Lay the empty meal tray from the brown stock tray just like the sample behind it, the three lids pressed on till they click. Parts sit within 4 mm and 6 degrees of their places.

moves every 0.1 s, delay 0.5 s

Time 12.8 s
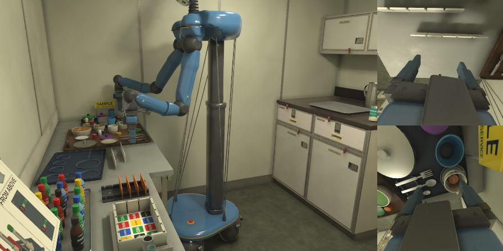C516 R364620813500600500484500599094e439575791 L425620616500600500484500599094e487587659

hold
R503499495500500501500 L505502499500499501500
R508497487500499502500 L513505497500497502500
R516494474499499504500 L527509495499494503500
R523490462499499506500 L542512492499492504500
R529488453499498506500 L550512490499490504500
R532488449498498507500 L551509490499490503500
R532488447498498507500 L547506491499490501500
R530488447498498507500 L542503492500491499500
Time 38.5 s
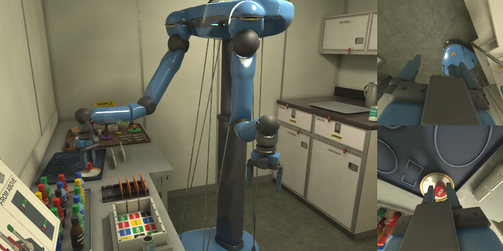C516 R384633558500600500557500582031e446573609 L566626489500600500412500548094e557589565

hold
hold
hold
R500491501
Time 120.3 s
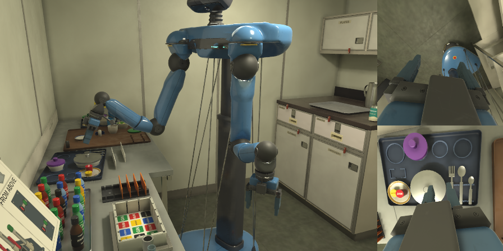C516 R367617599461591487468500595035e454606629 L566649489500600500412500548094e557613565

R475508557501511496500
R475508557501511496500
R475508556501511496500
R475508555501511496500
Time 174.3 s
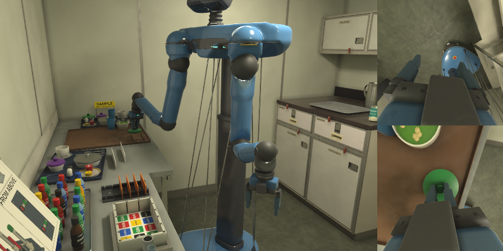C516 R405637729480595524577500563020e468609661 L566649489500600500412500548094e557613565

R493474514
R488470524
R487470528
R488473527
R489478523
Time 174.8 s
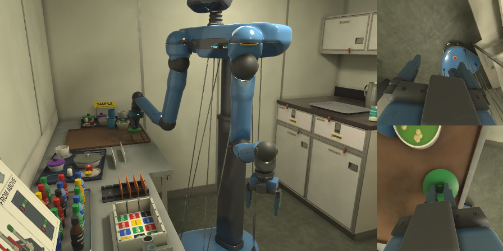C516 R405635729480595524577500563020e468609661 L566649489500600500412500548094e557613565

R491481518
R493485513
R495489510
R497492508
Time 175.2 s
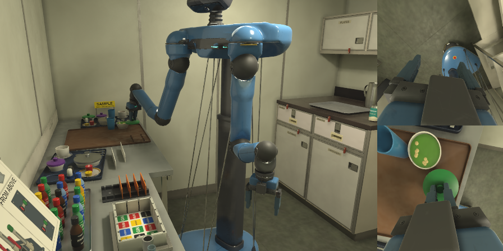C516 R401624738480595524577500563020e460604671 L566649489500600500412500548094e557613565

R498494506
R499497503
R499498501
hold
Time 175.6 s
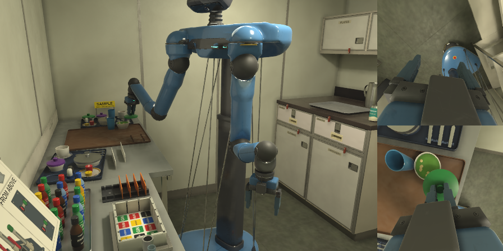C516 R397615747480595524577500563020e454598679 L566649489500600500412500548094e557613565

hold
R500500500
hold
hold
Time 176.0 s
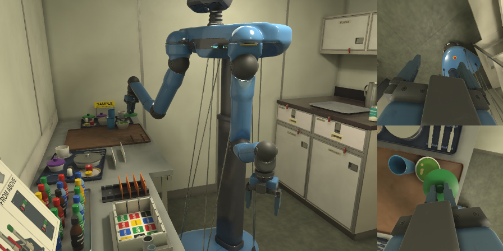C516 R396613749480595524577500563020e453596682 L566649489500600500412500548094e557613565

R491501502
R480502505
R468504507
R461508508
R472519506
R488529503
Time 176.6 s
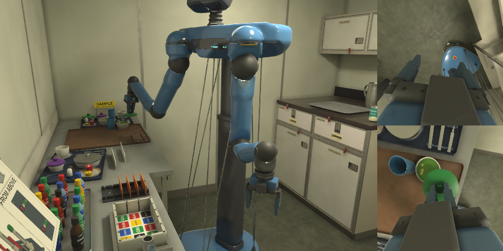C516 R396613749480595524577500563020e452596682 L566649489500600500412500548094e557613565

R498530501
R501524500
R501518500
R500514500
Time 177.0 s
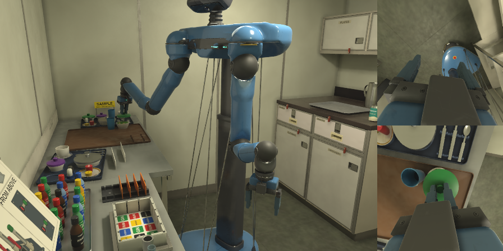C516 R382616752481595523577500563020e445590685 L566649489500600500412500548094e557613565

R500513499
R500518499
R500518499
hold
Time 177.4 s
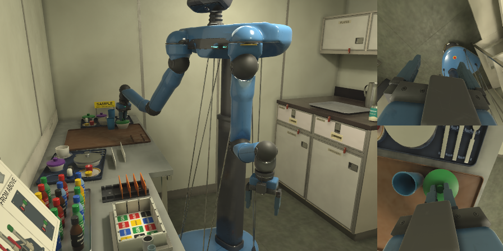C516 R380627753480595524577500563020e446591684 L566649489500600500412500548094e557613565

hold
R500509500
R500497500
R500475499
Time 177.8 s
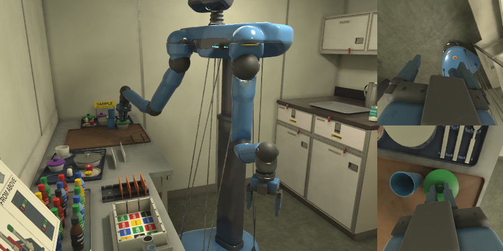C516 R380629753479594526577500563020e446592683 L567650488500600500412499548094e557613565

R500450498500499500500
R499438491501498500500
R496439480501496501500
R490456463502492502500
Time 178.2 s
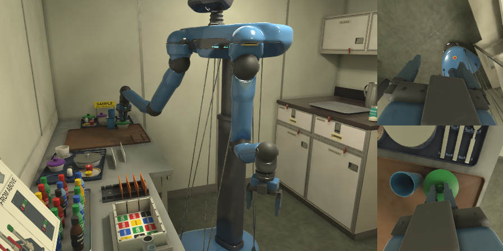C516 R380629753479594525577500563020e446592683 L566650488500600500412500548094e557613565

R485477449502488502500
R483492441502487502500
R482499438502486502500
R483502437502486502500
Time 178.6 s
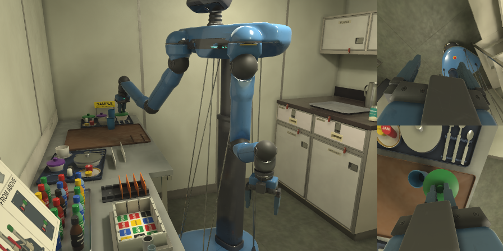C516 R379609751480595524576500565020e443589686 L566649489500600500412500548094e557613565

R485502437501486503500
R485502437500486503500
R485503437500486502500
R486503437501486501500
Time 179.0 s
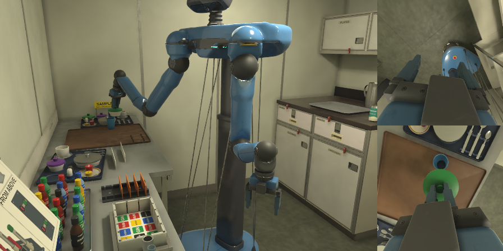C516 R374600732474594523566500575020e441592678 L566649489500600500412500548094e557613565

R487503436500486501500
R487503436500486501500
R488503437500486500500
R489502437499486500500
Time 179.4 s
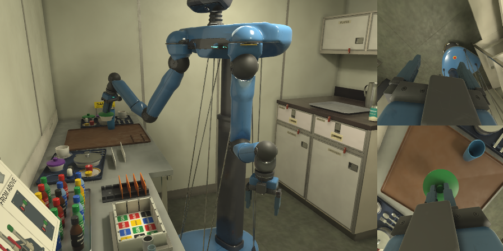C516 R365602701465592518546500589020e442598665 L566649489500600500412500548094e557613565

R490503436499486499500
R491503437500487498500
R491503437500487498500
R492503436499486498500
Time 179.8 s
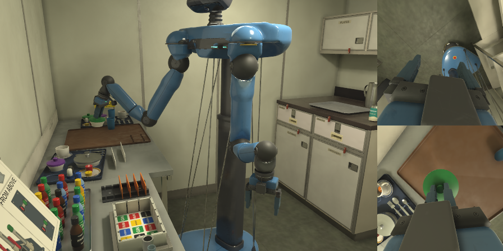C516 R359603673461591511527500596020e442601653 L566649489500600500412500548094e557613565

R493503436499486498500
R494503437500486497500
R495503437500486497500
R496502437500486498500
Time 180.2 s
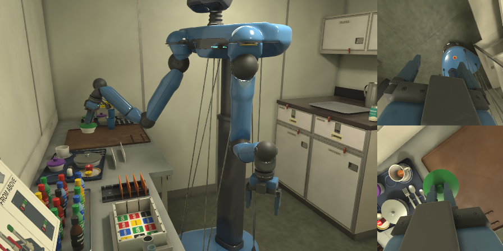C516 R355605649461592504509500600020e440600644 L566649489500600500412500548094e557613565

R496502436500486498500
R496502436500486499500
R497503437500486499500
R497503437500487499500
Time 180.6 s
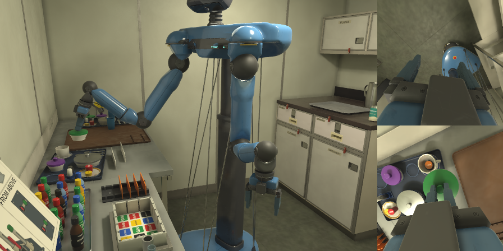C516 R351607617466594495485500599020e436598633 L566649489500600500412500548094e557613565

R498502437500487500500
R498502437500486500500
R498503440500487500500
R498507449499489500500
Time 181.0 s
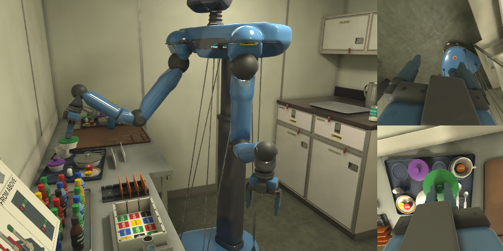C516 R349609589470595489465500594020e432592622 L566649489500600500412500548094e557613565

R499513460499491501500
R499518475499494501500
R499520487
R499517496500499500500
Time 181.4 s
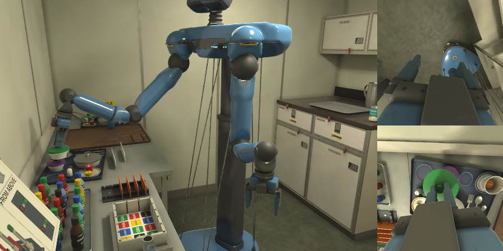C516 R348610561474595484446500584020e428584609 L566649489500600500412500548094e557613565

R499512499
R500506501
R500502501
hold
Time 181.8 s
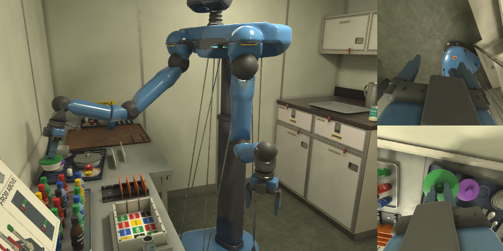C516 R347617545476595481437500578020e426577601 L566649489500600500412500548094e557613565

hold
R500506501
R500512501
R501513501
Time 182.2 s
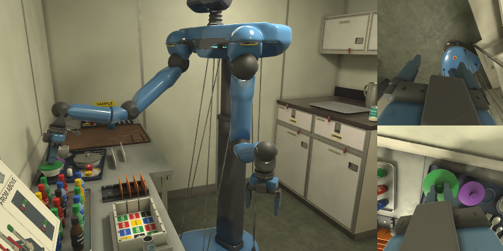C516 R347622544476595481436500577020e426577601 L566649489500600500412500548094e557613565

R500509500
R501506500
R500502500499500500512
hold
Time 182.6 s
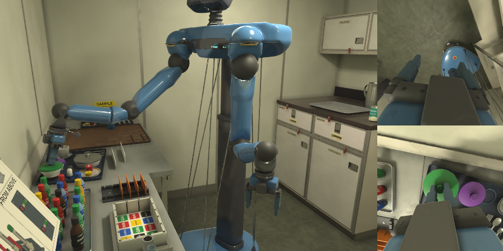C516 R347623544476595481436500577020e426577601 L566649489500600500412500548094e557613565

R500500501500500500500
R501500500
hold
hold
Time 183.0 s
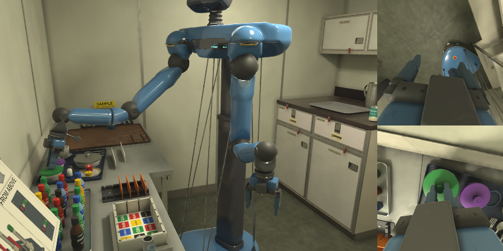C516 R347628545476595481436500577020e427577601 L566649489500600500412500548094e557613565

hold
R500490501
R500481505500501500536
R501476521500504500500
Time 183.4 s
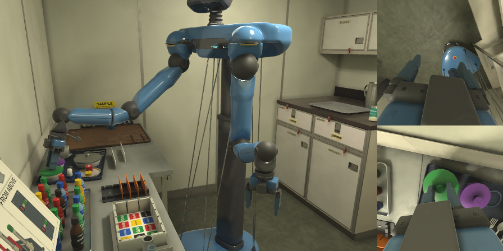C516 R347629545476595480436500577032e427577601 L566649489500600500412500548094e557613565

R502477540501507499500
R502485554501510499500
R503494562501511499500
R503499566501512499500
R503499566501512498500
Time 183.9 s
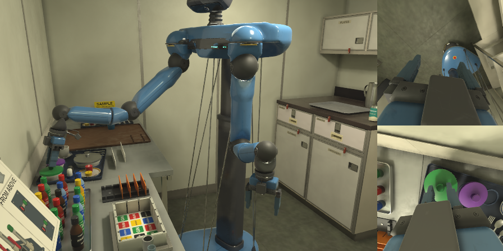C516 R347624545476595480437500578032e427578601 L566649489500600500412500548094e557613565

R503500565501512498500
R503499565501512499500
R503499565501513499500
R503499565501513498500
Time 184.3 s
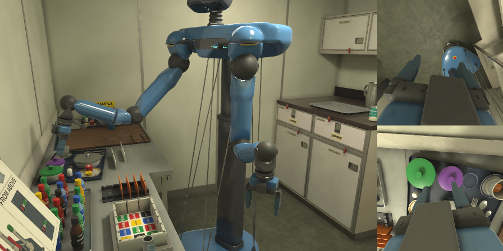C516 R348618563475595484446500584056e430587612 L566649489500600500412500548094e557613565

R503499565501512498500
R503499565501512499500
R504499564500512499500
R504499564500512498500
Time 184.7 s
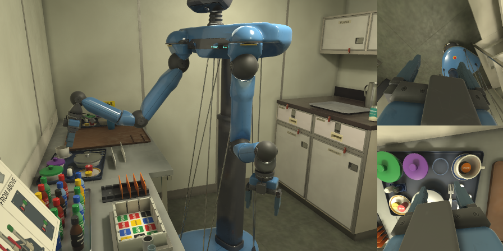C516 R350617595474596490464500593068e434594624 L566649489500600500412500548094e557613565

R503499564501512498500
R504499564501512499500
R504498563501512499500
R504498563500512499500
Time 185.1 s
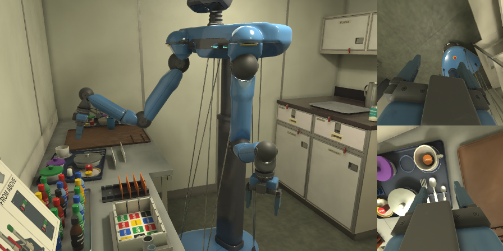C516 R351617623475597495482500598068e437598635 L566649489500600500412500548094e557613565

R503498564500512499500
R503498564500512499500
R504498563501512498500
R504498563501511498500
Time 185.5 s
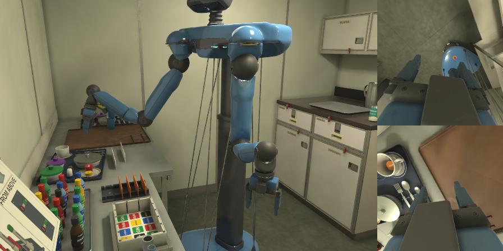C516 R353616651476597500500500600068e437598646 L566649489500600500412500548094e557613565

R504499563500511499500
R504498563500512499500
R504498562500512499500
R503498561500512499500
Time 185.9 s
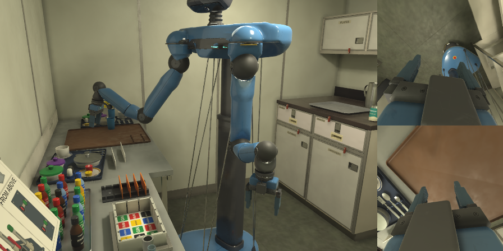C516 R355616680478598503518501598068e436596657 L566649489500600500412500548094e557613565

R503498556500511499500
R503498548500509500500
R503499540500507500500
R502499533501506499500
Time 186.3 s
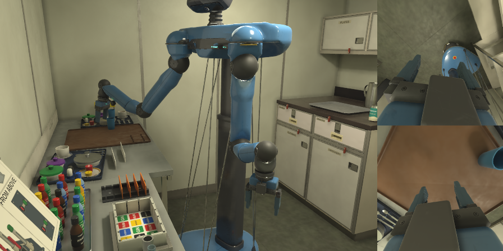C516 R357615707481598507535500594068e433590670 L566649489500600500412500548094e557613565

R501498525501505500500
R501499519500504500500
R501499514500503500500
R501499510
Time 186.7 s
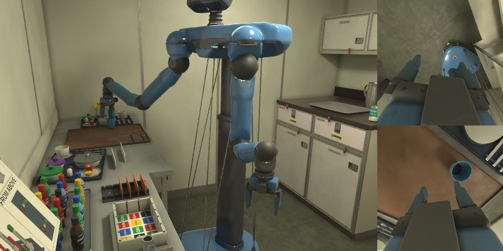C516 R359615732484598508550501587068e430581682 L566649489500600500412500548094e557613565

R500499505500501500500
R500500502
hold
hold
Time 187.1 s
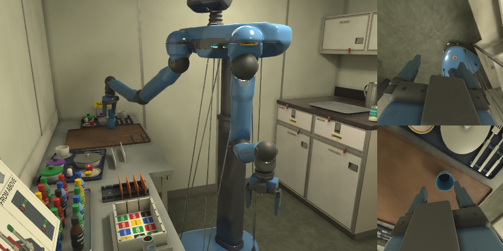C516 R360615743485598510556500583068e429574689 L566649489500600500412500548094e557613565

hold
hold
hold
hold
